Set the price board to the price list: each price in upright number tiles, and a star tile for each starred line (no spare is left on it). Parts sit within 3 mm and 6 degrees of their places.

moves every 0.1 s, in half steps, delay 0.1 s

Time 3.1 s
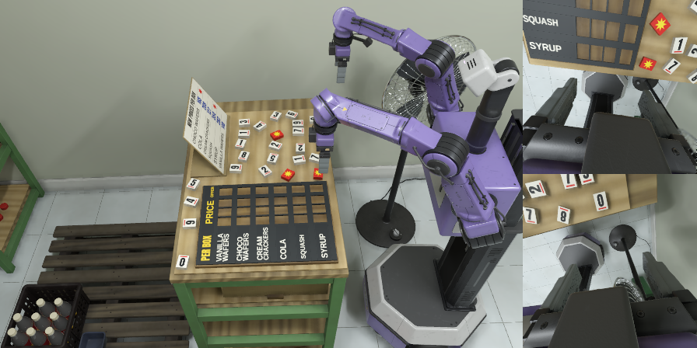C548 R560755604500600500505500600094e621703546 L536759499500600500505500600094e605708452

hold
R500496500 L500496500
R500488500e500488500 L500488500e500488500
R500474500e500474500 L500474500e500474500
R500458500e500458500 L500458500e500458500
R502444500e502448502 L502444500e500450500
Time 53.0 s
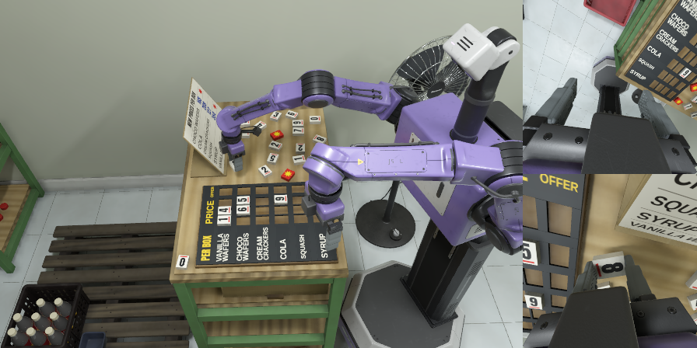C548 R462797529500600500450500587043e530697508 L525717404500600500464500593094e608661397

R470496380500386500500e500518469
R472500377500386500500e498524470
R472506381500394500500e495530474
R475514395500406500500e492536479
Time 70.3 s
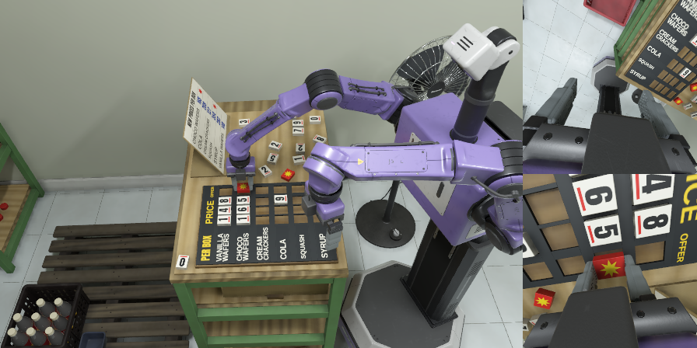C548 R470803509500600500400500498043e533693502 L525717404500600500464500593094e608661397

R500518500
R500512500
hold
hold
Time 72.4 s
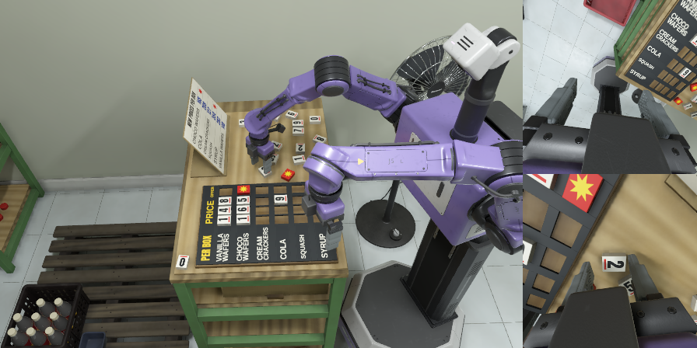C548 R487800531500600499435500576054e538684505 L525717404500600500464500593094e608661397

hold
R505510505
R502502502500502500500
hold
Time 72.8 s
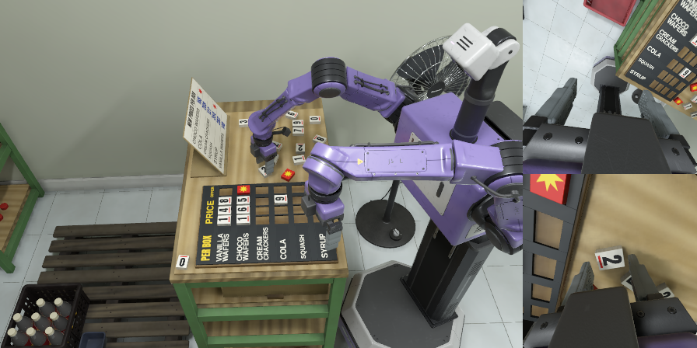C548 R489804534500600500446500584054e537686505 L525717404500600500464500593094e608661397

R500500500
R500502500
R498516500
R498528500
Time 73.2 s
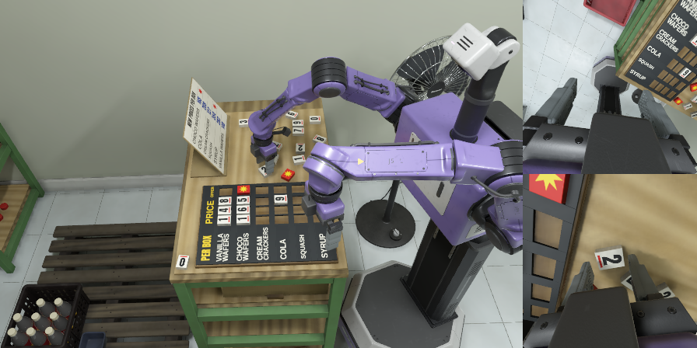C548 R489804534500600500446500584054e537686506 L525717404500600500464500593094e608661397

R500534500500498500500
R500532500
R500522500
R500512500500500500500
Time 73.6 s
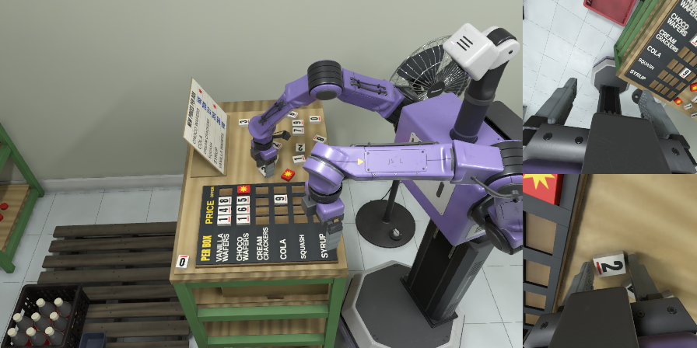C548 R489809534500600500445500584054e535688507 L525717404500600500464500593094e608661397

hold
R502500500500500500460
R500498500500500500460
R500498500500500500460
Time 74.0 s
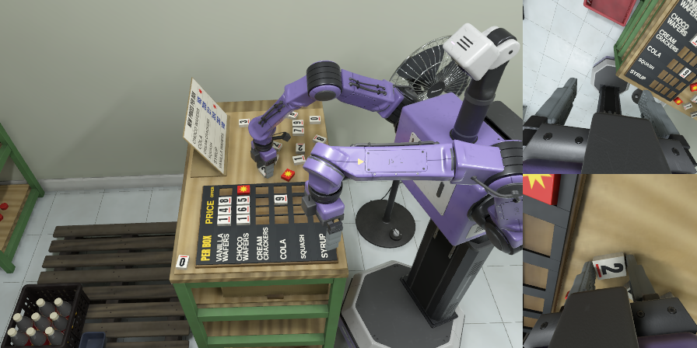C548 R489810534500600500445500584043e534689507 L525717404500600500464500593094e608661397

R500500500500500500490
R500496500500500500490
R500478498500498500490
R500456492500494500500
R499440464500476500500
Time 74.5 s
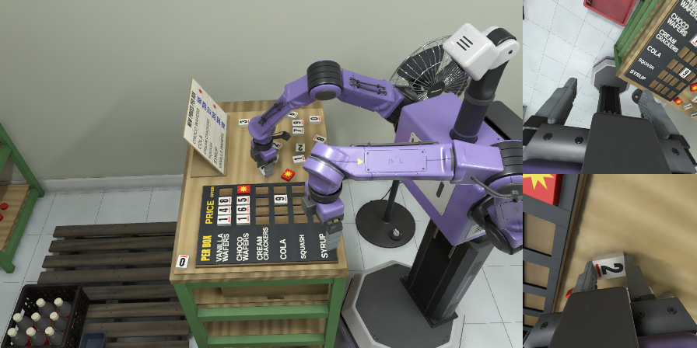C548 R489808534500600500445500583043e534689507 L525717404500600500464500593094e608661397

R498434427500454500500e545460459
R496444387500430500500e546468446
R494460358500414500500e543478440
R494476344500406498500e536490444
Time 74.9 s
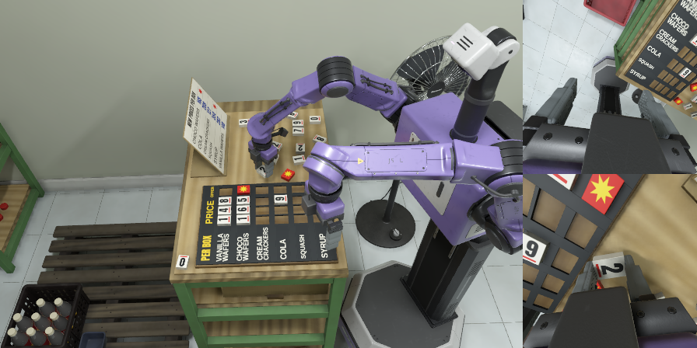C548 R488799522500600500425500566043e541683502 L525717404500600500464500593094e608661397

R491488341500404500500e528500448
R493500351500412500500
R494510369498424500500e506512476
R497524405498444500500e492516491
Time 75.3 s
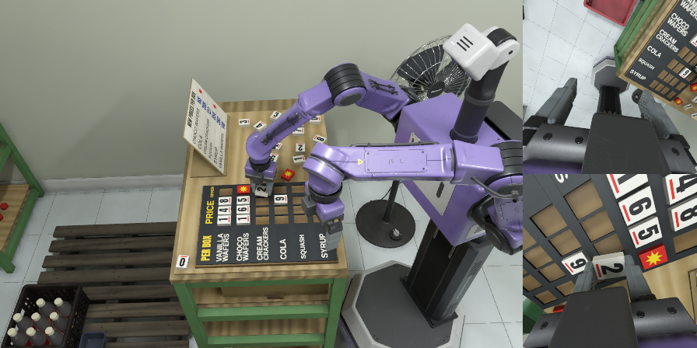C548 R487797497500600501402500520043e546682493 L525717404500600500464500593094e608661397

R497532444498464500500
R499528474498480500500
hold
hold
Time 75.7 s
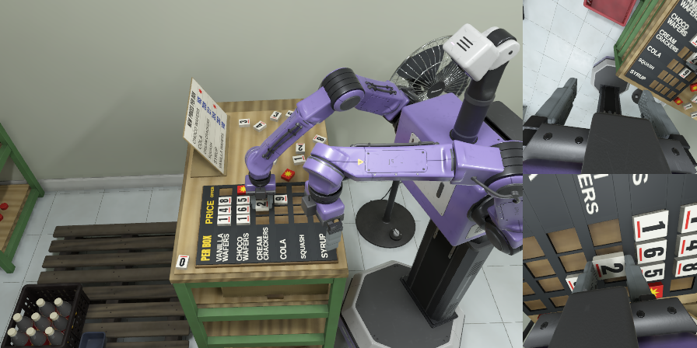C548 R487801487500600500400500499043e544685491 L525717404500600500464500593094e608661397

hold
hold
R498512502
R498522502
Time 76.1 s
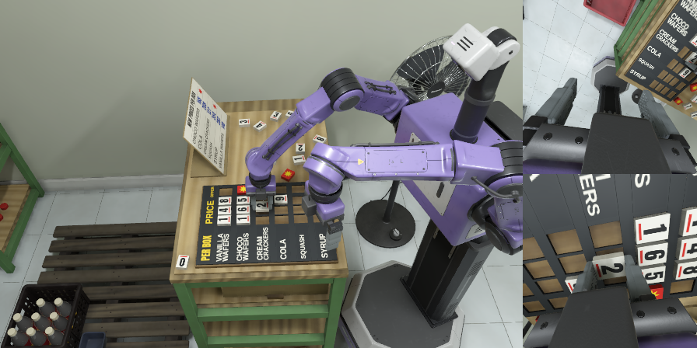C548 R487801487500600500400500498043e544685491 L525717404500600500464500593094e608661397

R498526502
R498522500
R500516500
R500512500
